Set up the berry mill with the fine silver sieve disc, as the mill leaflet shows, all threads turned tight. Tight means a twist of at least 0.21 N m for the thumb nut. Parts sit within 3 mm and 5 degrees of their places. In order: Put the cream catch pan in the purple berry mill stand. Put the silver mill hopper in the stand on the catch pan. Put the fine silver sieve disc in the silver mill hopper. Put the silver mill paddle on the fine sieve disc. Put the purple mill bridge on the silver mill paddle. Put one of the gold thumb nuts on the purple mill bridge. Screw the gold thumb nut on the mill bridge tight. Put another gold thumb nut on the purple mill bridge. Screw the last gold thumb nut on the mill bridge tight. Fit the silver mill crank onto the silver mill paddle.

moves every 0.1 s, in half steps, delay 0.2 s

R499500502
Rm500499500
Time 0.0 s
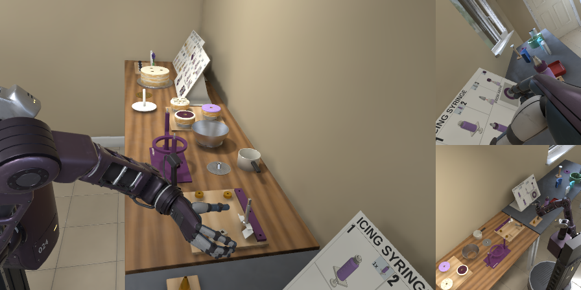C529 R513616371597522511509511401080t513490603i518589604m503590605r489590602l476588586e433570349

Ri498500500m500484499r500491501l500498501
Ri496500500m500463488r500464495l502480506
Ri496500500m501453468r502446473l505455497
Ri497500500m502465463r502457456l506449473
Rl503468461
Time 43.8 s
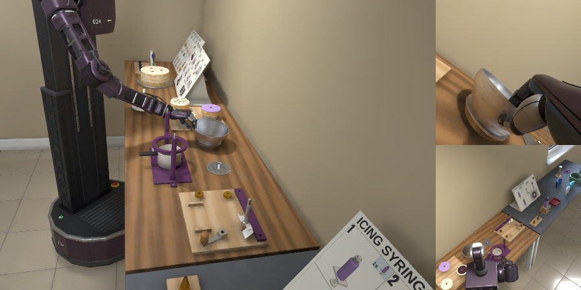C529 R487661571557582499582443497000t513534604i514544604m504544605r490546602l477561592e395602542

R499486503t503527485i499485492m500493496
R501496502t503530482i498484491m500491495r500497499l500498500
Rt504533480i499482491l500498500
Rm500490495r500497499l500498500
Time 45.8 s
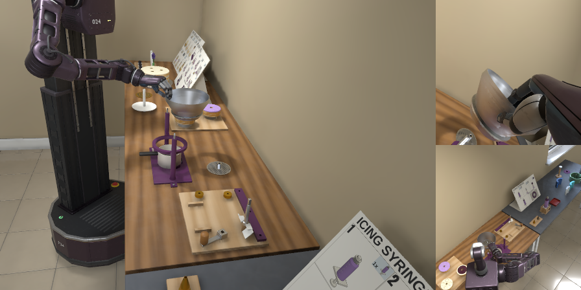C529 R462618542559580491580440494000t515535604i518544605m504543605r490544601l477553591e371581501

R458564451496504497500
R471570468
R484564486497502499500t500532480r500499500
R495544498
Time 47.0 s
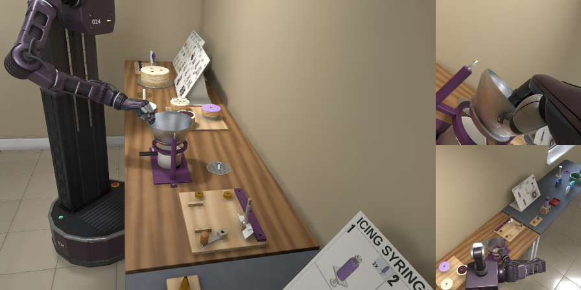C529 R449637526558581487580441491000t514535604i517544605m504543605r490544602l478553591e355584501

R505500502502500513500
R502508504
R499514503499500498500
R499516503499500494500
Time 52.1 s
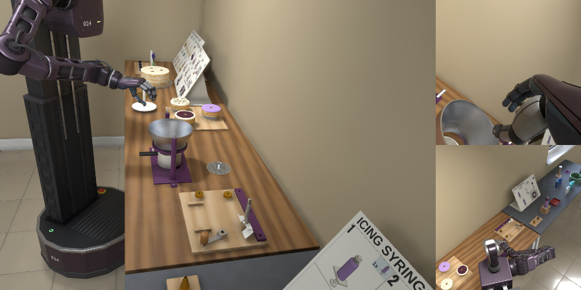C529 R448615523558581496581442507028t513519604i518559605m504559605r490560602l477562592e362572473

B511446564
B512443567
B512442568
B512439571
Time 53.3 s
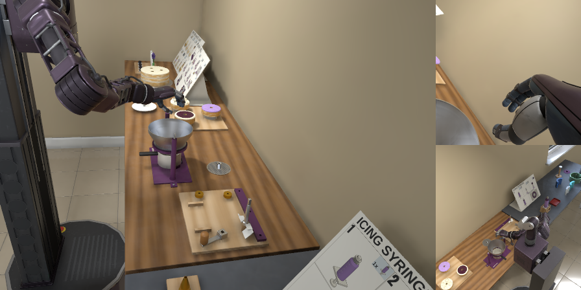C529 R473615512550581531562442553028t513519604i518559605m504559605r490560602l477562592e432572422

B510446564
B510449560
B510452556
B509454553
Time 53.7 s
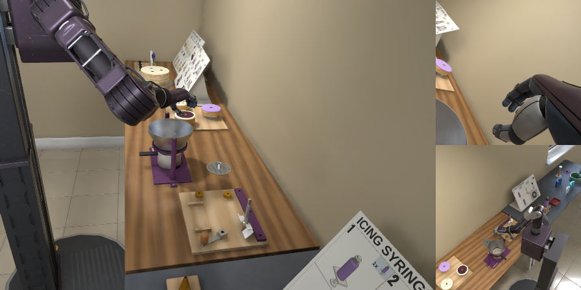C529 R481615511543581540552442563028t513519604i518559605m504559605r490560602l477562592e460572415

B507459548
B506464543
B505468538
B505473532
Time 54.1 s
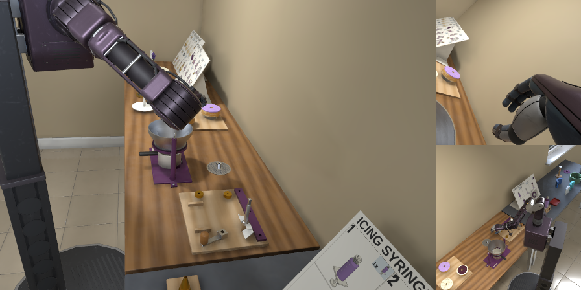C529 R490615513535581547539442571028t513519604i518559605m504559605r490560602l477562592e483572414

B504478526
B503483520
B501488513
B501494507
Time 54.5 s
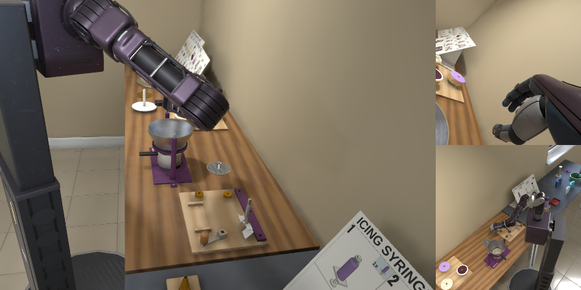C529 R493615515530581550532442575028t513519604i518559605m504559605r490560602l477562592e498572416

hold
hold
hold
hold
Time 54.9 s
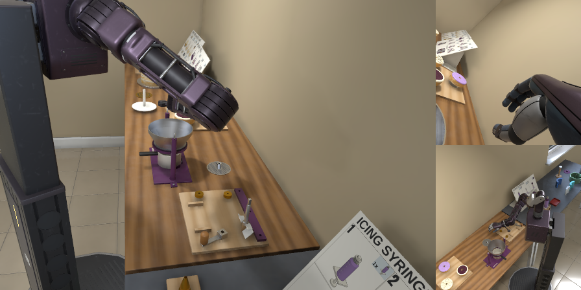C529 R495615515529581551530442576028t513519604i518559605m504559605r490560602l477562592e501572417

hold
R517514507489502497500t500496500i500504500m499505500r500504500l500504500
R535530515476504492500
R546542518468502488500t500497500
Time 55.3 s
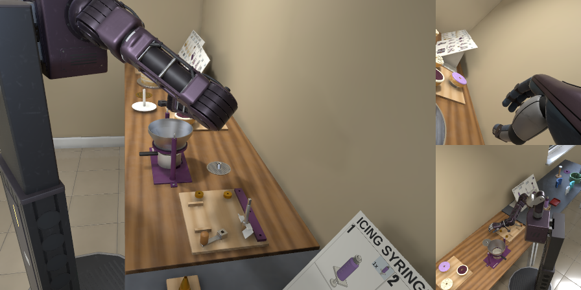C529 R494615515529581551530442576028t513519604i518559605m504559605r490560602l477562592e501572416

R553548517464502490500
R556552514462502494500
R552556513462500499500
R548562511463498504500e517484555
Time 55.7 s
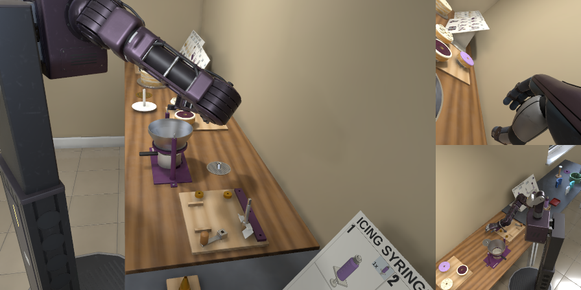C529 R504624518535588532528458586036t513515604i518563605m503564605r489564602l477565592e504571424

R542566508466496510500e515482559
R534572507468494518500e511488557
R524580508475490526500e505496560
R512586508484490530500
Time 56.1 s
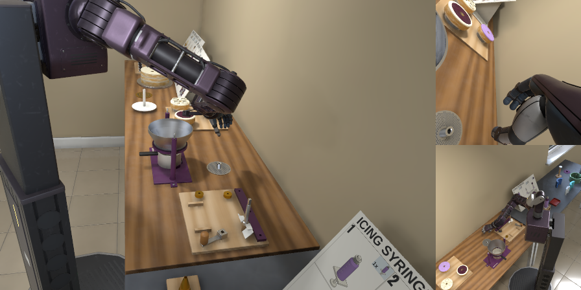C529 R515638519533594507527483595036t513515604i518563605m503564605r489564602l477565592e507568436

R501588507494492535500
R494578505503494530500
R493564504507498523500
R493536501506500513500
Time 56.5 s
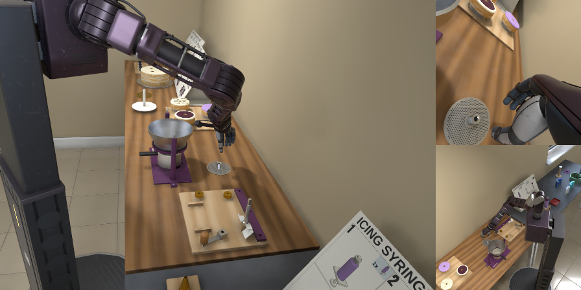C529 R518657520511599496521502598036t513515604i518563605m503564605r489564602l477565592e507569449

R496510501
R497500500
hold
hold
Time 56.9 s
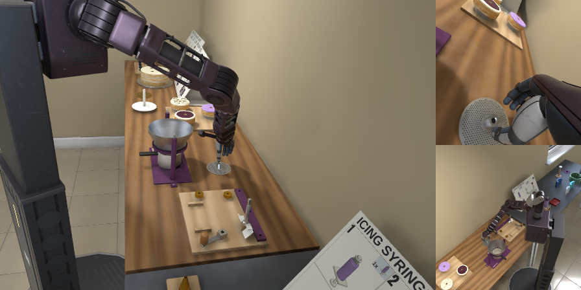C529 R517666521500600500520500598036t513515604i518563605m503564605r489564602l477565592e505573455

hold
R497498500
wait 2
R496520498
R494542500
R496548501
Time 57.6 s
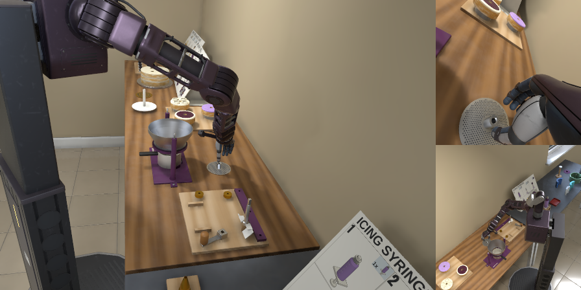C529 R517666521500600500520500598036t513515604i518563605m503564605r489564602l477565592e505573454

R499540501
R499522501
hold
R497500500
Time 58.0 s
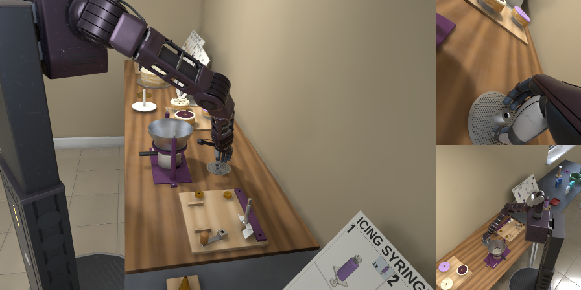C529 R517675521500600500520500598036t513515604i518563605m503564605r489564602l477565592e500579459

Rt500505500i500496500m500496500r500494500l500495500
hold
Ri500496500m500496500r500494500l500495500
Rt500504500i500496500m500496500r500494500l500495500
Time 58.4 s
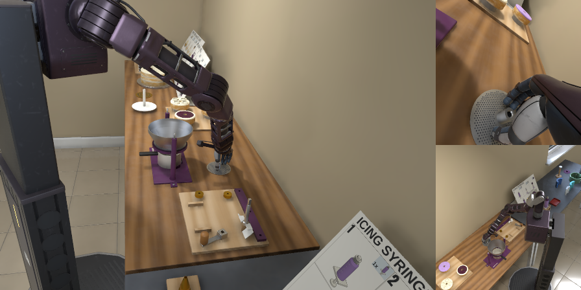C529 R517676521500600500520500598034t513516604i518562605m503563605r489563602l477564592e500580460

Rm500496500r500494500l500495500
Rt500503500i500496500m500496500r500494500l500495500
Rt500504500i500496500m500496500r500494500l500495500
Rm500496500r500494500l500495500
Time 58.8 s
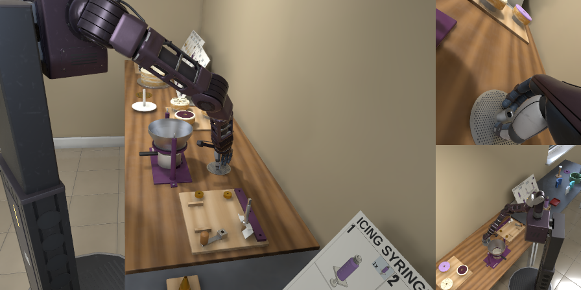C529 R517676521500600500520500598023t513521604i518557605m503558605r489554603l477557592e500580460

Rt500504500i500496500m500496500r500494500l500495500
Rt500504500i500496500m500496500r500494500l500495500
Rt499504500i500496500m500496500r500495499l500495500
Rt499500500i500499500m501500500r500499499l500496500
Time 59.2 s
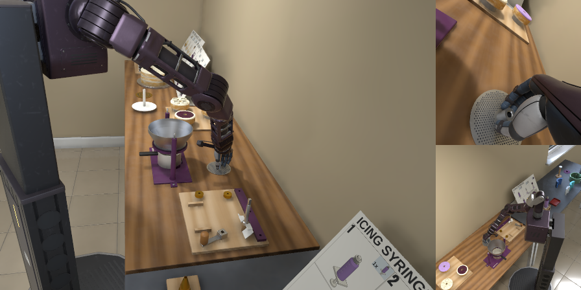C529 R517676521500600500520500598016t513525604i518553605m503553605r489548603l477552592e500580460

Rt500505498i500499499m500500499r500503500l500501500
Rt501510497i499497499m500499499r500504500
R499496499t501512496i499495498m500497499
R497484500
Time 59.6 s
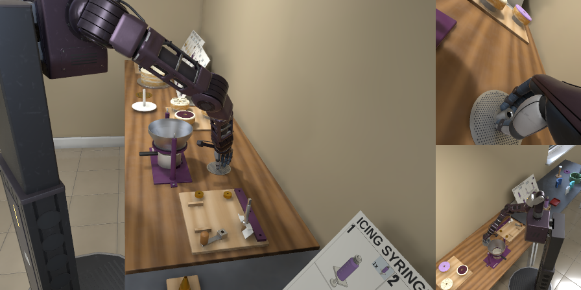C529 R517676521500600500520500598013t513526605i518551605m503552605r489544602l476547592e500580460

R499470501i500493498m501495498l500499500
R499456499
R497448500t500505499i500495499m500496499
R497466500t500506499
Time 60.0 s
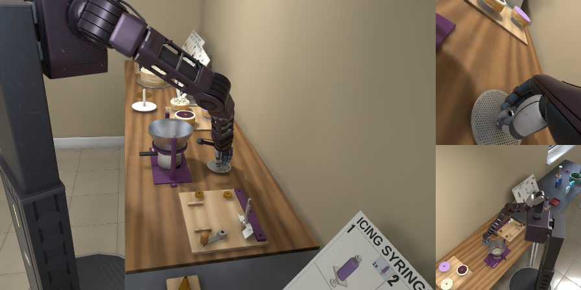C529 R517674521500600500520500598011t513529604i517552605m503553605r489547602l476549592e501578458

R497486500t501508498i499495498
R497498500t501510497i499495498
Ri500494498m501496498
R497494500t501510497
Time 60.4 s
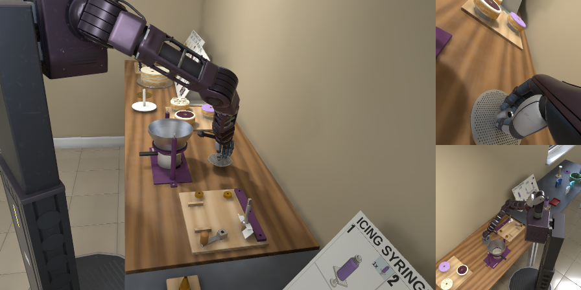C529 R517666521500600500520500598011t513528604i518551605m503552605r489547602l476548592e505573454

R492468500500498500500
R487438501
R480416502501498499500
R473406500500496497500e526440466
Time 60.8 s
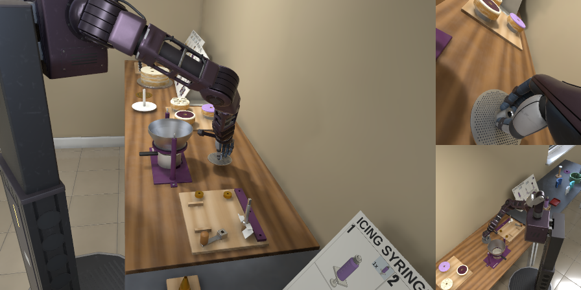C529 R516665521500600500520500598011t513528604i518551605m503552605r489547602l476548592e506571453

R467402500
R462404499
R455406500499496501500
R446412500
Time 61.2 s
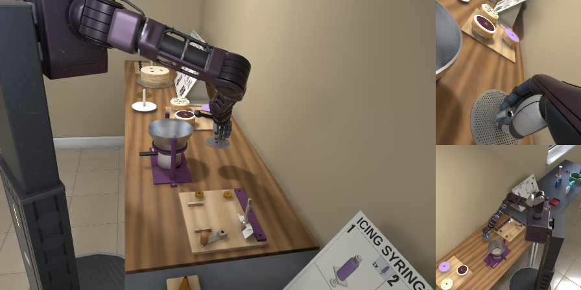C529 R512644521502600500518499598010t513528604i518551605m504552605r489547602l476548592e511560445

R436418501500496500500
R428428500499496499500
R416444500e502486509
R406460501500496500500e500496521
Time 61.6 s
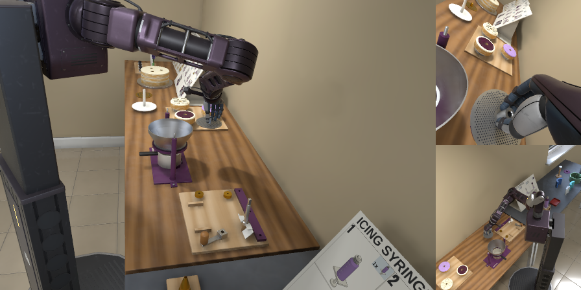C529 R501625521502600501516499599010t513528604i518551605m504552605r489547602l476548592e513551440

R401486501500496500500e497518532
R404514501e491540543
R416546500500496500500e485556543
R433566501
